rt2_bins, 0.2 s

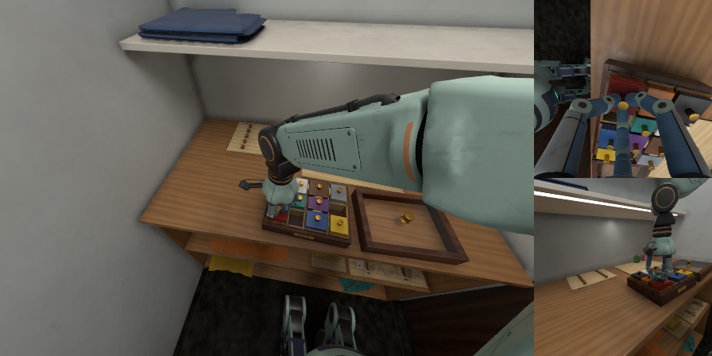R 330 230 88, -1 -2 -100, 93 -35 0, 8, tips 0 -12 146, 11 6 146, -11 6 146. Base. Camera 66 222 560, 62 10 -78, 16 -99 0

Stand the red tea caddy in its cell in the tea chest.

0 128 128 124 128 128 128 255 128 128 128 128 128 128 128 128 128 128 128 128
